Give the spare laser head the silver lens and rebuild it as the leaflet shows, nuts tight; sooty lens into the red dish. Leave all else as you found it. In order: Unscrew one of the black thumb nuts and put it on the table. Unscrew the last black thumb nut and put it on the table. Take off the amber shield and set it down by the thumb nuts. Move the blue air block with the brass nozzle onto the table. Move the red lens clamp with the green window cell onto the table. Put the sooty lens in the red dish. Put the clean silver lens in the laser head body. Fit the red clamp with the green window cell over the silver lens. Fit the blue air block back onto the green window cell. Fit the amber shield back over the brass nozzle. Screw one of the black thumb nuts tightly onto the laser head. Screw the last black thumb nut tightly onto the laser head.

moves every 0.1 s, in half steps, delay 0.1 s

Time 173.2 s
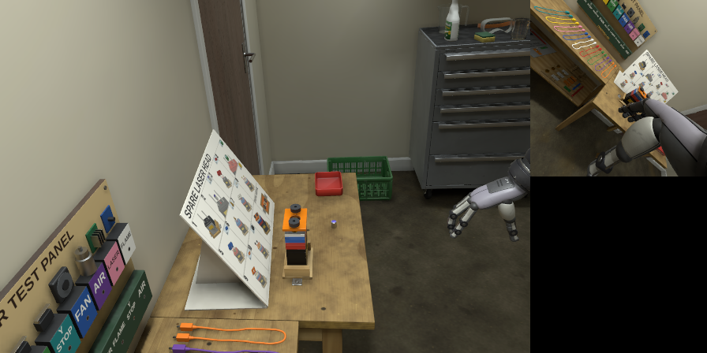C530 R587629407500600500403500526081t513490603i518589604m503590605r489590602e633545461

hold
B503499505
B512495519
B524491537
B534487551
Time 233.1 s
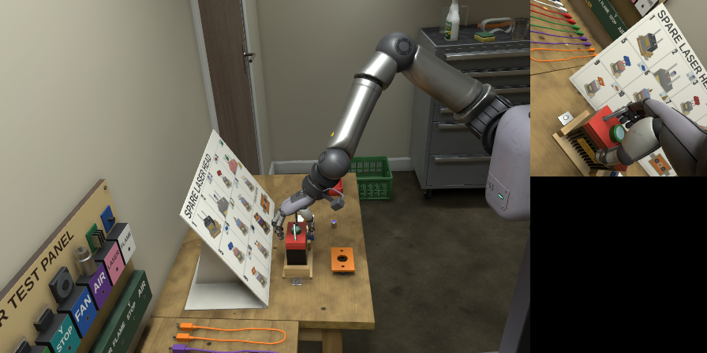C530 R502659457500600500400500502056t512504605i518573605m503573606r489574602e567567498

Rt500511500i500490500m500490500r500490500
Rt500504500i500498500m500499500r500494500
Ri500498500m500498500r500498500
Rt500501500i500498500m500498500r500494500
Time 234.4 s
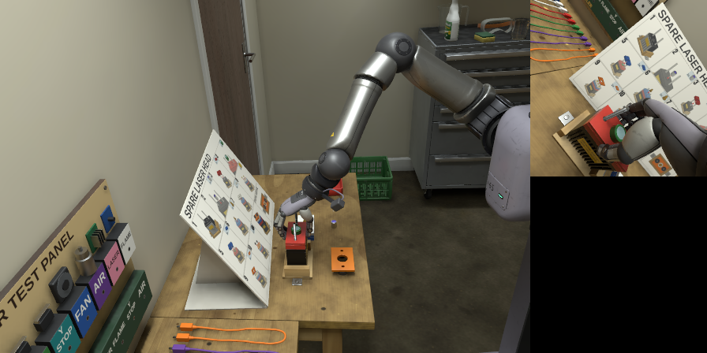C530 R502659457500600500400500502041t513511605i517565605m503564605r490563602e567567498

R501438499
R503424500
R503416500
R503416497e530476521
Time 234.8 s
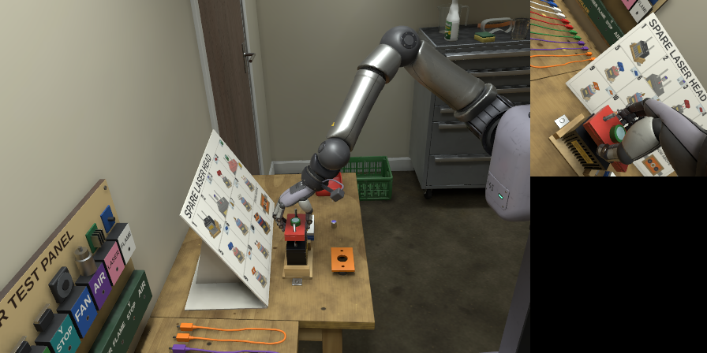C530 R502651457500600500400500502041t513511605i517565605m503564605r490563602e571563499

R506426489t499518497i500490499r500498500e523480514
R514444477e518484502
R527468452e510484478
R539494427e502486455
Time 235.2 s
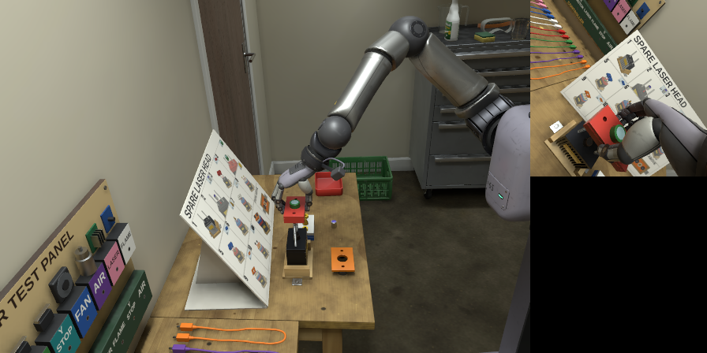C530 R503639456500600500400500502041t513511605i517565605m503564605r490563602e575560501

R549522408e494490433
R552548405e487498420
R550570409e481510413
R544586420e476524414
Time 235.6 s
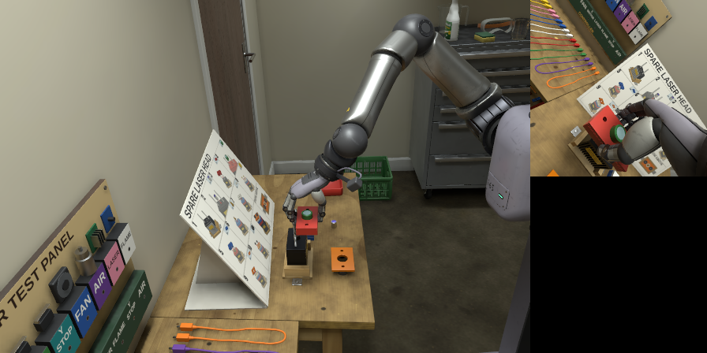C530 R510641442500600500400500502041t512511605i517565605m503564605r490563602e575558492

R536602435e469538418
R528612451e465550424
R519616470e461558438
R512614484e460566452
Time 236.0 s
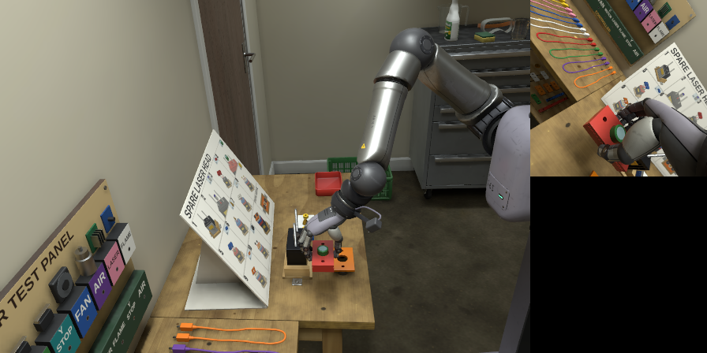C530 R516657431500600500400500502041t512511605i517565605m503564605r490563602e570563478

R507598493
R503578497
R501552499
R501532499
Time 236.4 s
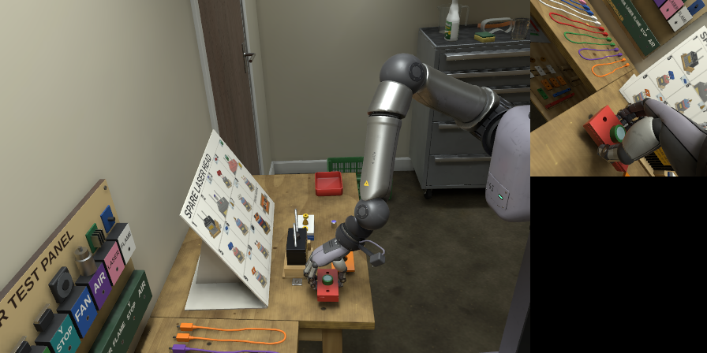C530 R517675429500600500400500502041t512511605i517565606m503564605r490563602e564573471

R503516500
hold
hold
hold
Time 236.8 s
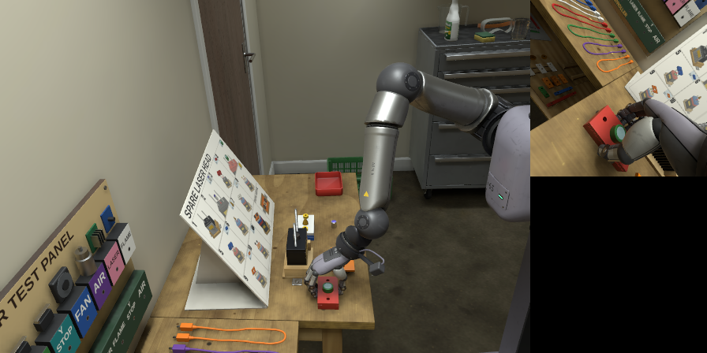C530 R517680429500600500400500502041t512511605i517565606m503564605r490563602e562577470

hold
Rt500514498i500492499m500496499
Rt500505500i500497500m500499500r500499500
R500496500t500499500i500501500m500501500r500501500
R501494499t500498500i500502500m500502500r500502500
R501490499t500497500i500503500m500503500r500504500
R501484499t500496500i500504500m500504500r500505500
R501472499t500495500i500506500m500507500r500509500
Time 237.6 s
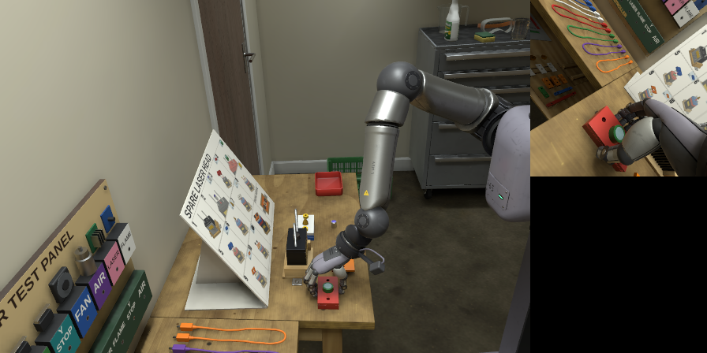C530 R517679429500600500400500502047t513508605i518568606m503567605r489566603e562576470

R501456501t500505500i500495500m500495500r500495500
R500430506500494500500t500512500i500489500m500495500r500495499
R495408512500488500500m500492500r500490499
R489392523500480500500t500505500m500494500
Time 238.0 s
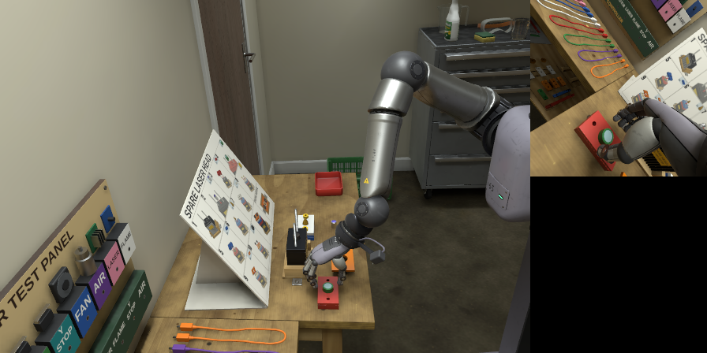C530 R517670429500600500400500500039t513513605i518563606m503565606r489565602e565571472

R482386537500476500500t500504500r500496500
R476388548500472500500t500503499i500497499m500499499
R471392558500472500500t500503500i500500499m500499500e535462603
R467398568500472500500m500499500e528480615
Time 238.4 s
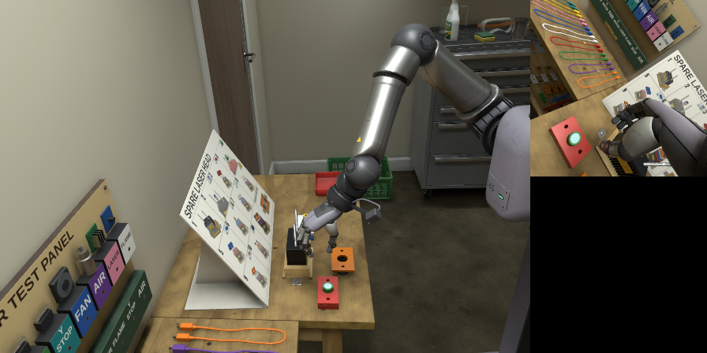C530 R514652435500600500401500487029t513518604i518558605m503561605r490560602e572560482

R462404574500472500500i500501500e522500620
R460422579501472501500e515516616
R460446579501474501500
R467486568503478500500
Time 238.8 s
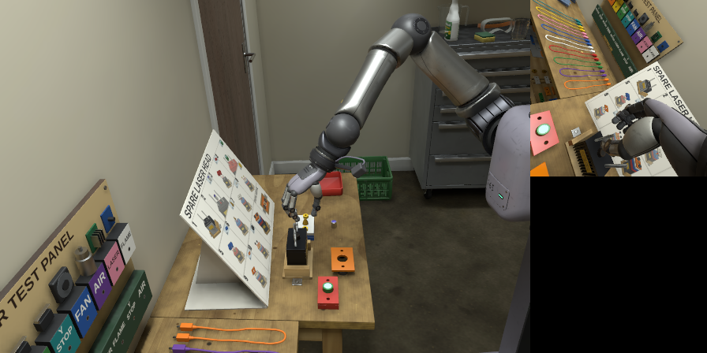C530 R507637448500600499404500471028t513519605i518559605m503560605r490560602e576559502

R473524554501480499500
R484566533501482499500
R491596516500486500500
R497604505e465534485
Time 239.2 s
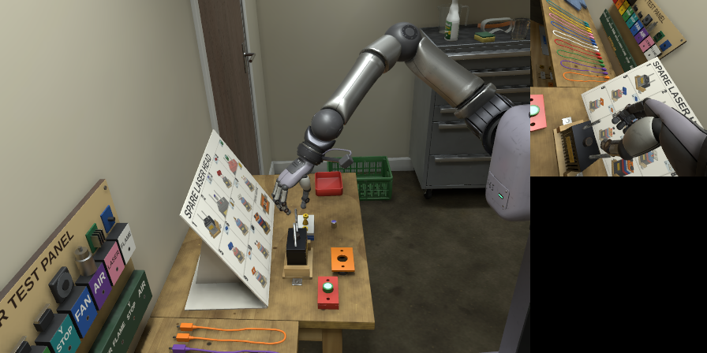C530 R503642457500600500408500460028t513519605i518559605m503560605r490560602e575565513

R500598500
R503576497501498501500
R503554497
R503530497
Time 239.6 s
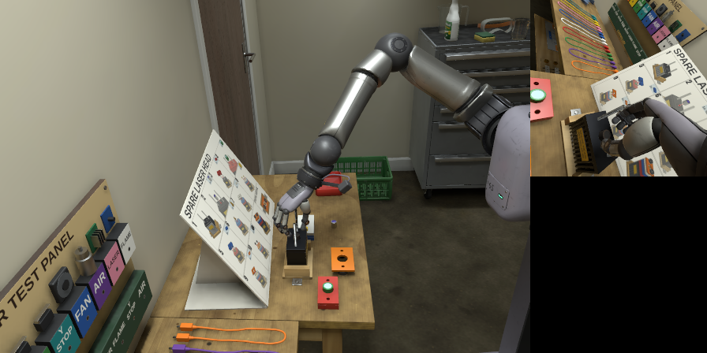C530 R502657457500600500409500458028t513519605i518559605m503560605r490560602e569570509

R501512499500500500500
R501502499
Rt500505500i500497501m500496500r500496500
Rt500506500m500495500
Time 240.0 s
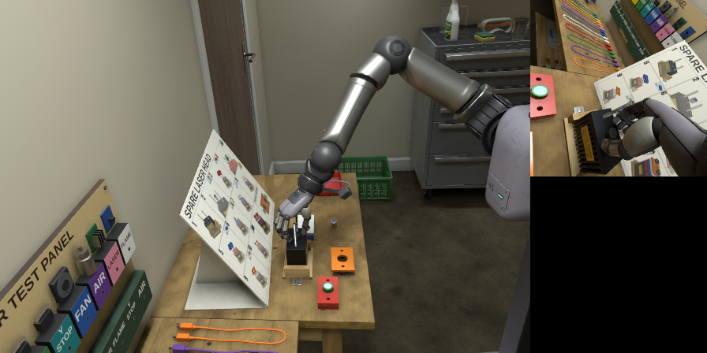C530 R503660457500600500409500458027t513519605i518559605m503559605r490560602e568571508

Rt500506500i500495500m500495500r500495500
Rt500506500i500493500m500495500r500495500
Rt500505500i500493500m500495500r500495500
Rt500506500i500494500m500495500r500495500
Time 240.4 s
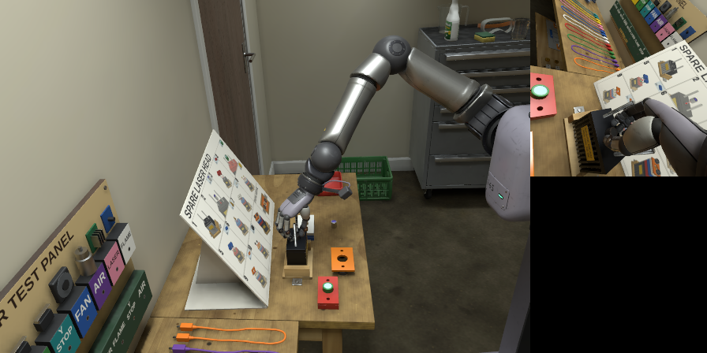C530 R503660457500600500409500458014t513526605i518553606m503553605r490554602e568571508

Rt500500499i500493500m500494500r500495500
Ri500498499m500494500r500495500
Rt500508498i500496498m500499499r500493500
Rt501514497i500495498r500495500
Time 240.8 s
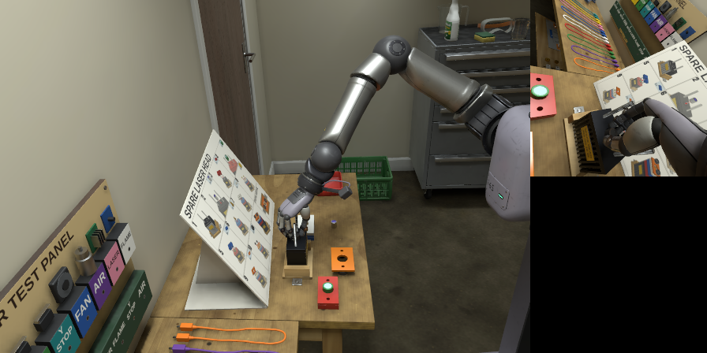C530 R502660457500600500409500458011t513525605i518549606m503548606r489547602e568571508

Rt501513497i500496499
Rt501510497m500498498
Ri499494498
Ri499493498
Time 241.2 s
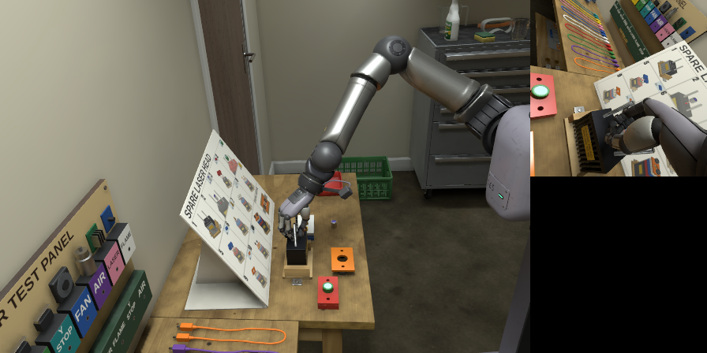C530 R503660457500600500409500458009t513529605i518550606m503550605r489543602e568571508

hold
hold
R501480499t501510497
R501456499i499493497
R501420499
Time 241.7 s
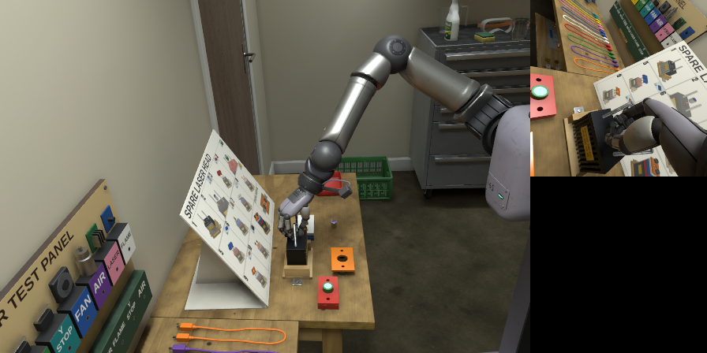C530 R503659457500600500409500458009t513528605i518550606m503550605r489543602e568571508

R503394500e535478536
R505388509500504500500t501511497e540478542
R510398523500508500500i500492498
R521426554500512500500
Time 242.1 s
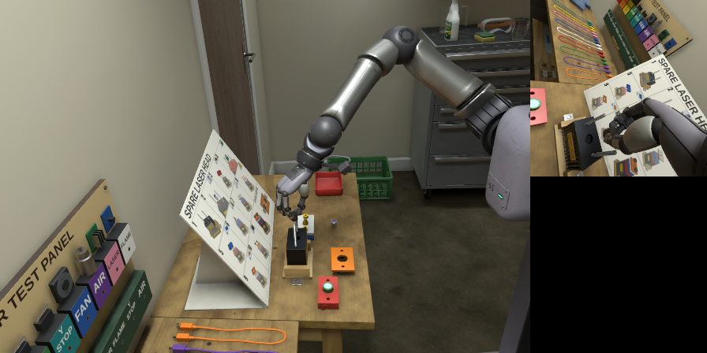C530 R503642458500600500409500459009t513529605i517550606m503550605r489543602e573567513

R532454584500516500500m501497499
R539486610501518499500i499491497
R544508621501520499500e569508577
R545526626501522499500e568520579
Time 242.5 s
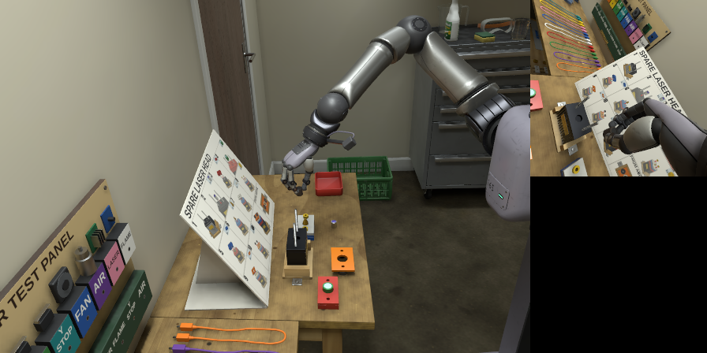C530 R508635473500600500405500467009t513529605i518550606m504550605r489543602e583564522

R544536624500522500500
R544544621500522500500
R543548620500520500500
R543552620501520499500e566548562
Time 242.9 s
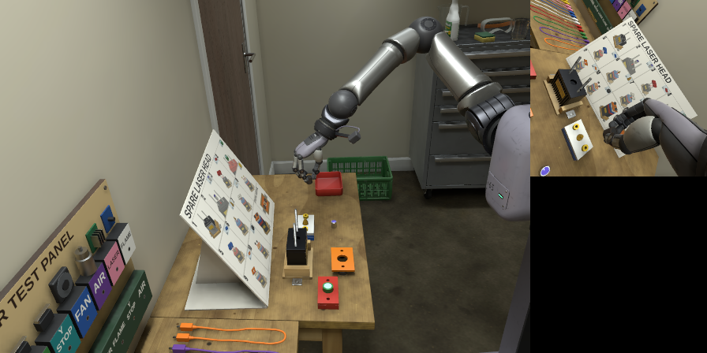C530 R515641495499600500402499480009t513529605i518550606m504550605r489543602e595568535

R542554616501520499500e565552557
R534548595501518499500e550532535
R529540574501514499500e518462481
R523532562501512499500e500432455
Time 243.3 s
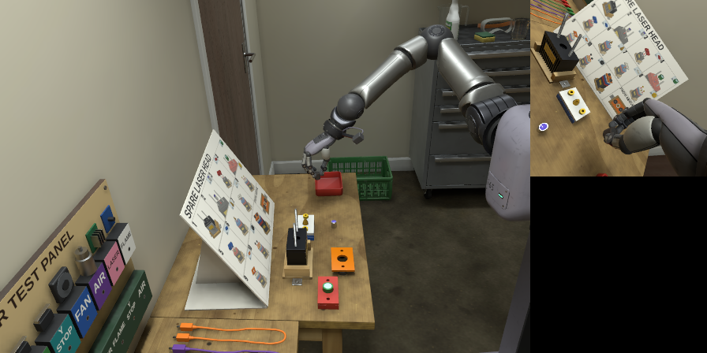C530 R522650513500600499400500491009t513529605i518550606m504550605r489543602e606575545

R523530562501512499500e493434453
R527538578501514501500e493460468
R531548598501518501500e494482484
R538556608500520500500e504508507
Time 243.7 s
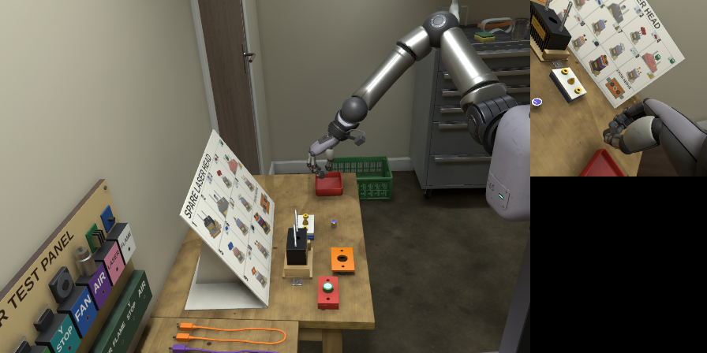C530 R526656525500600500400500498009t513529605i518550606m504550605r489543602e606566538

R538556605500520500500e516530526
R533550588501516499500
R525538567501512499500
R515522538
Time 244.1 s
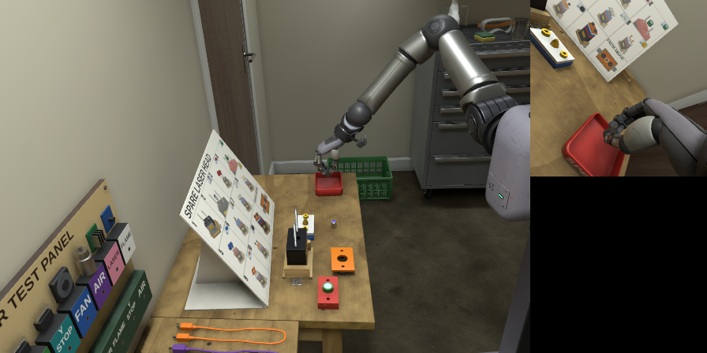C530 R532666542500600500400500509009t513529605i518550606m504550605r489543602e607569541

R506510516
hold
hold
hold
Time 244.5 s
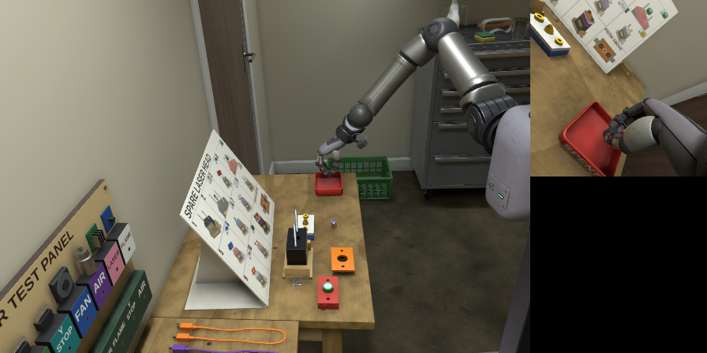C530 R533668546500600500401500511009t513529605i518550606m504550605r489543602e608571542

hold
hold
R499498499
hold
R499498499
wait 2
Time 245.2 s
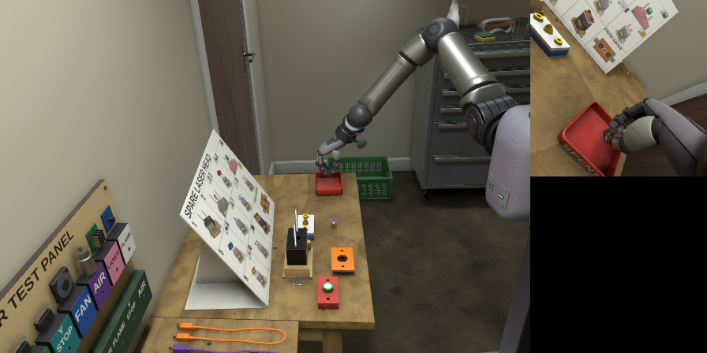C530 R533668546500600500401500511009t513529605i518550606m504550605r489543602e608571542

R500510497e505516512
R500524497e506532522
R500538497t502511497m500497500e508548530
R500544500e505552530
R501540499e502544523
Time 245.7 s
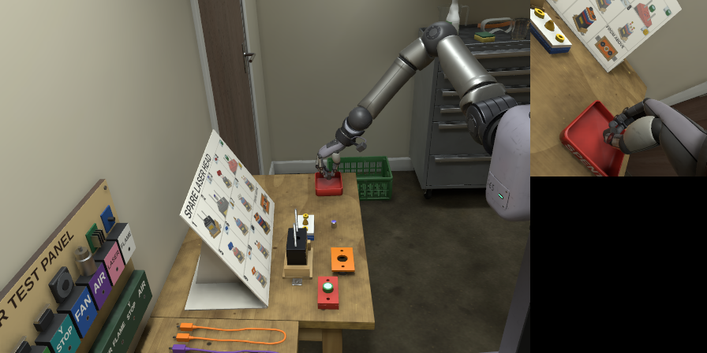C530 R533671546500600500401500511009t513529605i518550606m504550605r489543602e608575545

R500530497e499532514
R500516497e500518508
Re500508503
hold
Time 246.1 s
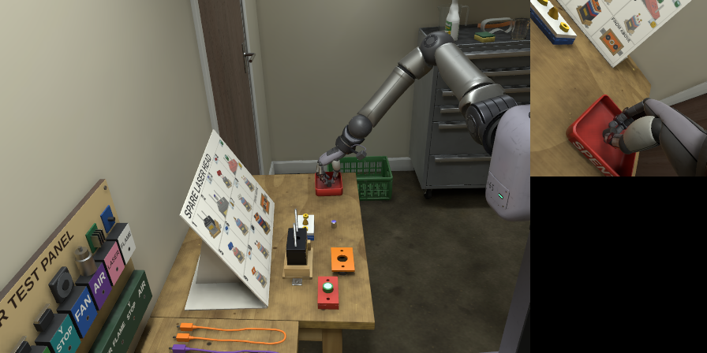C530 R533677546500600500401500511009t513528605i518550606m503550606r489543602e609581548

hold
hold
Rt501509498i499493498m500498499
R500498497t500503499i500498499m500499499
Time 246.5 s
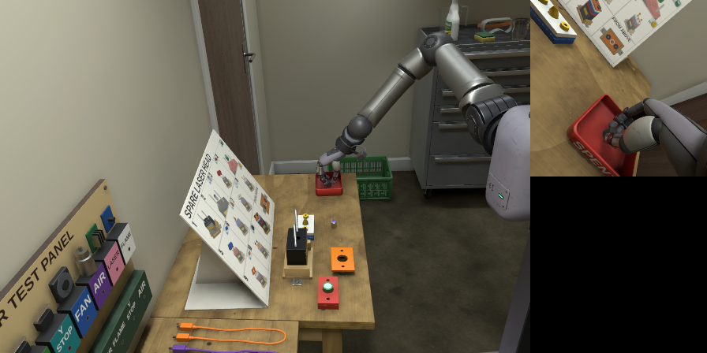C530 R533677546500600500401500511009t513528605i518550606m503550606r489543602e609581548

R500496497t500499500i500501500m500501500r500501500
R500494497t500498500i500502500m500502500r500503500
R499490499t500497500i500503500m500504500r500504500
R501484499t500496500i500504500m500505500r500505500
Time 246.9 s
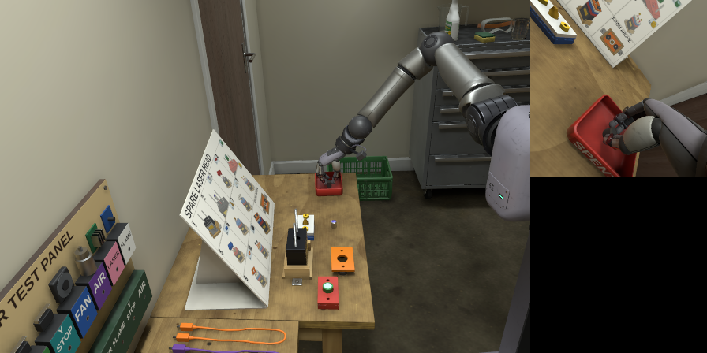C530 R533677546500600500401500511012t513527605i518551606m503551606r489544602e609581548

R501472499t500494500i500507500m500506500r500510500
R500462494t500499500i500502500m500501500r500508500
R498458477500494500500t500496499i500505499m500504499r500510500
R497462455500486500500i500503499
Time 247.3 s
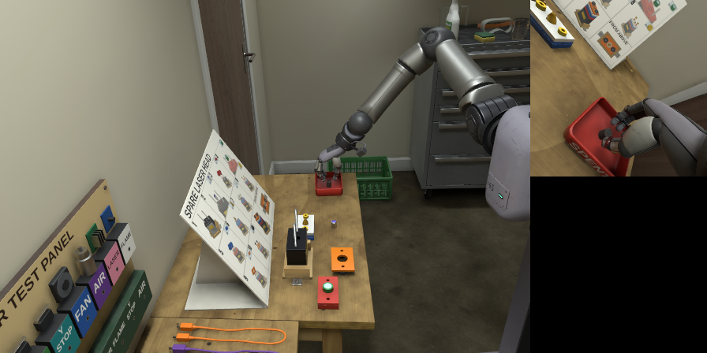C530 R533673546500600500401500511022t513522605i518557606m503557606r489553602e608576546

R497474422500476500500m500503500e490472480
R494486395500468500500e489490491
R494498376500464500500e486508502
R493506369500462500500e477522507
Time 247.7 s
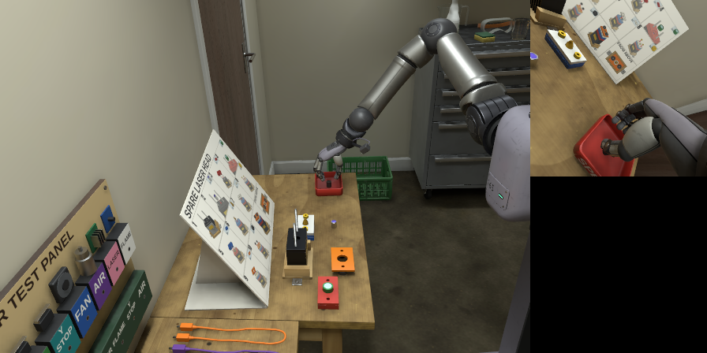C530 R532668535500600500400500499028t513519604i518560605m503560605r489560602e607571542

R495512365499462501500e470530508
R495514365499462501500
R494516371499464501500
R493518378500466500500
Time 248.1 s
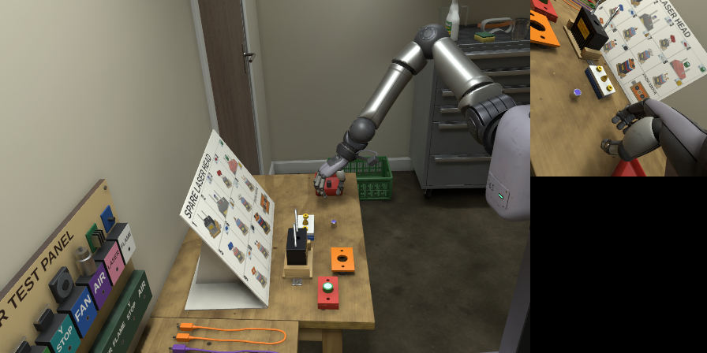C530 R531670513500600500403500477028t513519604i518560605m503560605r489560602e602575543

R496516399500470500500
R497512422499478501500
R498506453499486501500
hold
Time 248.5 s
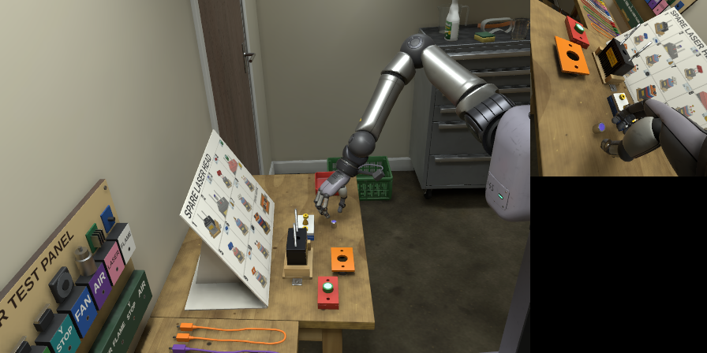C530 R530673495500600501408500460028t513519604i518560605m503560605r489560602e593580542

R500500492
hold
hold
hold
R501508501
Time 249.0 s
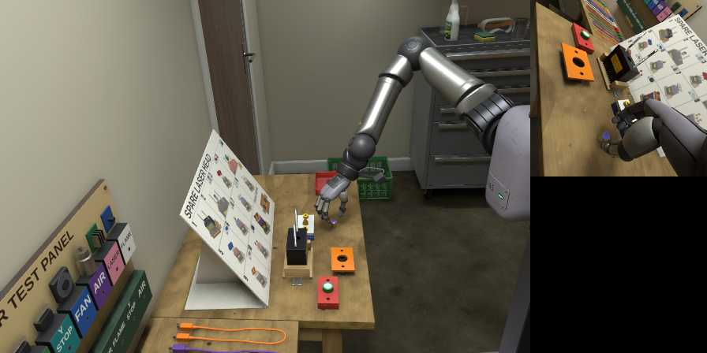C530 R530673492500600500409500458028t513519604i518560605m503560605r489560602e592581542

R503520503
R501526501
R501526501
R500516500
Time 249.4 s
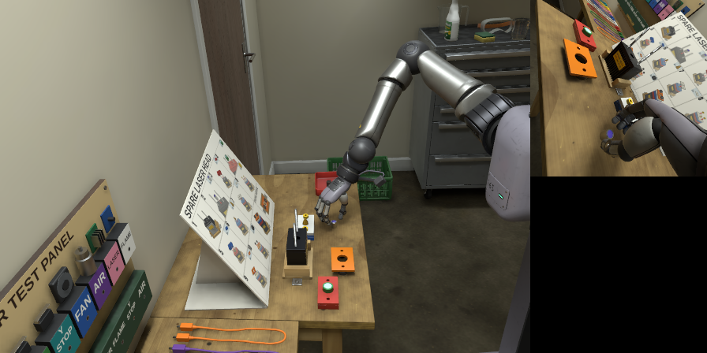C530 R530677493500600500409500458028t513519604i518560605m503560605r489560602e592584543

hold
hold
Rt500504500i500496500m500495500r500496500
Rt500505500r500495500
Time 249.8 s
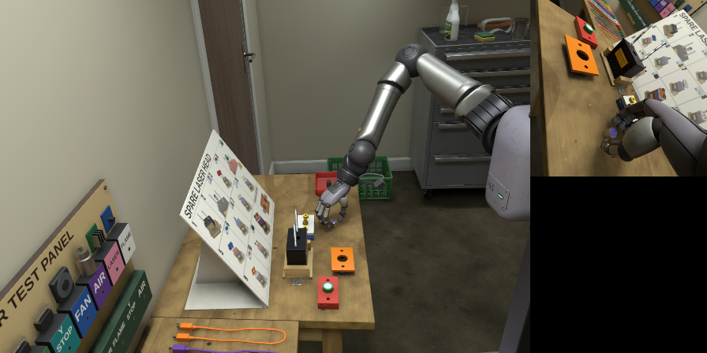C530 R530678493500600500409500458028t513519604i518560605m503559605r489560602e591586544

Ri500495500m500494500r500495500
Rt500504500i500495500m500494500r500495500
Rt500503500i500495500m500494500r500495500
Rt500503500i500495500m500494500r500495500
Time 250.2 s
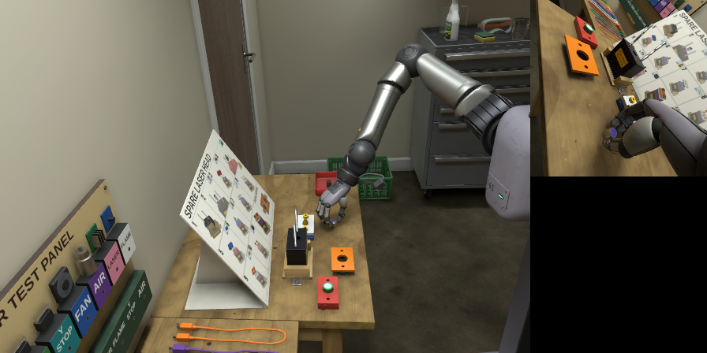C530 R530678493500600500409500458016t513525604i518554605m503552606r489553602e591586544

Rt500503500i500495500m500494500r500495500
Rt500499500i500495500m500499499r500495500
Ri500495500r500495500
Rt500505499i499499499m500497499r500494500
